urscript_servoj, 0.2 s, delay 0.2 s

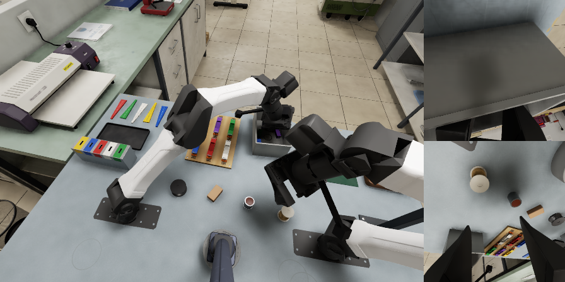R joints 57 -34 125 68 90 17, 139 -155 134, 19 29 -94, -65 76 10, 75. L joints 48 55 47 48 80 -54, 462 -132 38, 21 -48 -85, 93 -16 32, 34. Camera -87 12 636, 59 10 -80, 16 -99 0
servoj([0.9941, -0.5893, 2.1877, 1.1898, 1.5744, 0.3038]) # right
rq_move(0) # right
servoj([0.8326, 0.9576, 0.8196, 0.8393, 1.4015, -0.9402]) # left
rq_move(139) # left

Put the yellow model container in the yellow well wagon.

servoj([0.8325, 0.9343, 0.8666, 0.8077, 1.3653, -0.9510]) # left
rq_move(141) # left
